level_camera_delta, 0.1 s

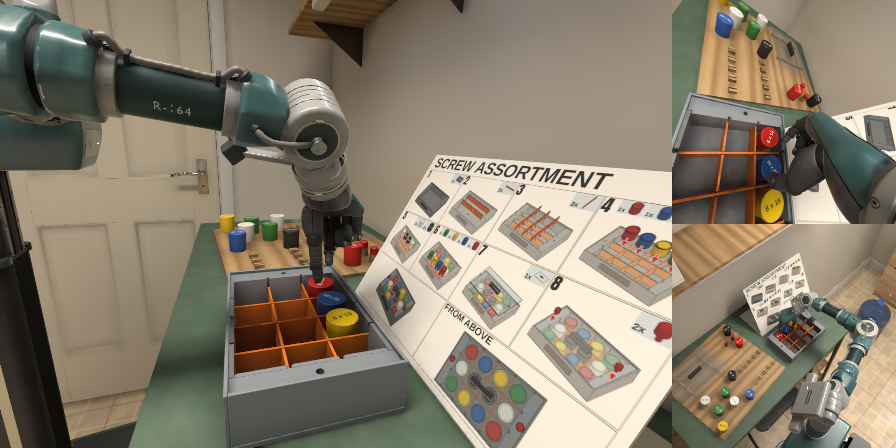R -13 178 453, 4 100 -2, 21 1 98, 33, tips 15 13 124, 15 80 125, 6 43 74, -10 41 66, -22 40 59. Base. Camera 1162, 1 25 97, 100 -3 0

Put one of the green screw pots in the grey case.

R479500553500498495501t500500500i500500500m500500500r500499500l501500500 B500500500
